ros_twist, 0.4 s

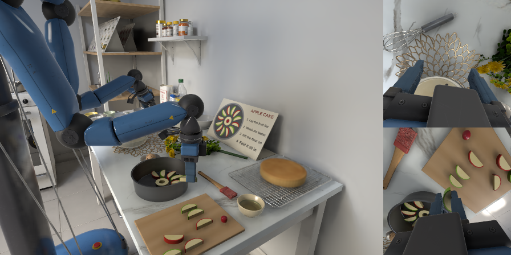R 509 -245 119, 0 0 -100, -30 -95 0, 19. L 421 377 156, 35 16 -92, 43 -90 0, 94. Base. Camera 381 -851 502, 20 92 -34, 98 -21 0

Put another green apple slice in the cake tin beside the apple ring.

right_twist: {linear: {x: -0.059, y: 0.207, z: -0.052}, angular: {x: 0.00, y: 0.00, z: -0.82}}
right_gripper: {position: 0.016}
left_twist: {linear: {x: 0.000, y: 0.000, z: 0.000}, angular: {x: 0.00, y: 0.00, z: 0.00}}
left_gripper: {position: 0.094}
cmd_vel: {linear: {x: 0.000, y: 0.000}, angular: {z: 0.000}}
